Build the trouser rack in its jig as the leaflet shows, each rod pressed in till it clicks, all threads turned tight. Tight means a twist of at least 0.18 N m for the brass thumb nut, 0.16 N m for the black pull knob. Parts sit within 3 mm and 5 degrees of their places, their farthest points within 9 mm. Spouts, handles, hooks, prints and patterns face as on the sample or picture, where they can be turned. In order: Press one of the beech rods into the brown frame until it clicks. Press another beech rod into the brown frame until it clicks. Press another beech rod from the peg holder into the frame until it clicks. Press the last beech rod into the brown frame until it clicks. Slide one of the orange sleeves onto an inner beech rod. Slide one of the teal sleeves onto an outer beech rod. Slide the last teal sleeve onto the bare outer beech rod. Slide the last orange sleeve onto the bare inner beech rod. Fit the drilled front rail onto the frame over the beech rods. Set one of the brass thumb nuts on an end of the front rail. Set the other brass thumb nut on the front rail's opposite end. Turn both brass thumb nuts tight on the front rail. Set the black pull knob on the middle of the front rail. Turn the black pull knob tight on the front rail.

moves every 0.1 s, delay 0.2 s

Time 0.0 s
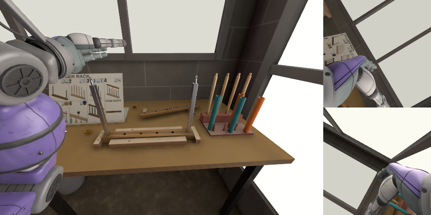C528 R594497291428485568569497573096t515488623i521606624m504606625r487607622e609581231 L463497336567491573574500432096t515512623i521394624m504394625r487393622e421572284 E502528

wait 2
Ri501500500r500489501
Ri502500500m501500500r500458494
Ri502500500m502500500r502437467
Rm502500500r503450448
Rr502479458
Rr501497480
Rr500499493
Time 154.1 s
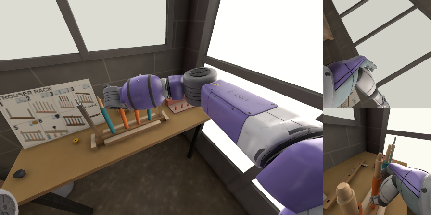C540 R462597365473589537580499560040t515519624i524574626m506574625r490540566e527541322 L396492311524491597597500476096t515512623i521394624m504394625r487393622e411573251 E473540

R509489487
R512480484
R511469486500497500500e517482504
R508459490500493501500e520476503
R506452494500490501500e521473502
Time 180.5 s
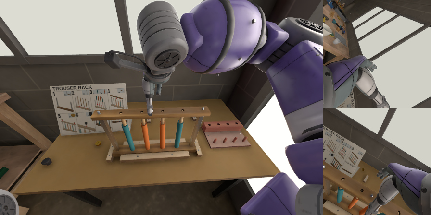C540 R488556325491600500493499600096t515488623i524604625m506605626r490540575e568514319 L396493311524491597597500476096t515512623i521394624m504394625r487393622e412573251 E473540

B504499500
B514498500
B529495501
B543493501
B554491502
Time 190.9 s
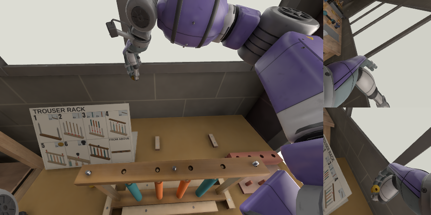C540 R471546354500600500446500584021t516528624i523563625m507564625r490543556e558510320 L396493311524491597597500476096t515512623i523394624m506394625r490460572e411573251 E473540

B499500499
B493501494
Lr500500499 B483504485
B470507474
Rt500511497i500496499m499493498 B459510463
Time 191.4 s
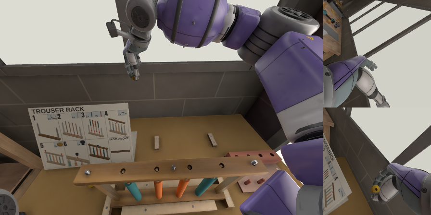C540 R471546354500600500446500584021t516528624i523563625m507564625r490543556e557510320 L396493311524491597597500476096t515512623i523394624m506394625r490460567e411573251 E473540

Rt500509498i500497499m499494498 B449513454
B443515448
B437516443
B435517441
B435517441
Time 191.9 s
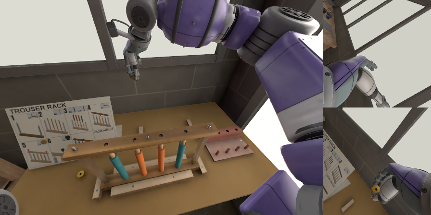C540 R471546354500600500446500584021t516528624i524563625m506564625r490543556e555510324 L396493311524491597597500476096t515512623i523394624m506394625r490460566e410573252 E473540

B440516445
Rt500510497i499496499 B447514451
Rt500511497 B455512459
B464509467
Rm500493497 B475506477
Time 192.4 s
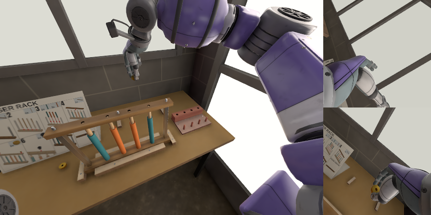C540 R471546354500600500445500584021t516528624i523563625m506564625r490543556e558510320 L396493311524491597597500476096t515512623i523394624m506394625r490460566e411573252 E473540

R499501502t500511497i500495499 B487503488
hold
Rt500512497
hold
Rt500513497m500493497
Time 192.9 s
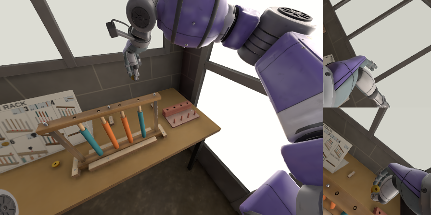C540 R471546354500600500446500584021t516528624i524563625m506564625r490543556e558510320 L396493311524491597597500476096t515512623i523394624m506394625r490460566e412573251 E473540

hold
Ri499495498m500492497
hold
hold
hold
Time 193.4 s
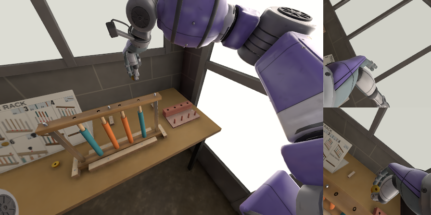C540 R471546354500600500446500584020t516528624i524563625m506564625r490543556e558510320 L396493311524491597597500476096t515512623i523394624m506394625r490460566e411573251 E473540

E503500
E520501
E549503
E584505
E615507
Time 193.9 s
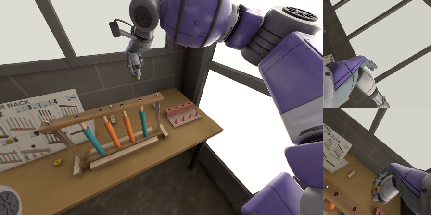C540 R479546356500600500451500587020t516528624i524563625m507564625r490543556e564510316 L402493318530491595595500470096t515512623i523394624m506394625r490460566e413573257 E477540

E636509
E647509
E645509
E630508
E602506
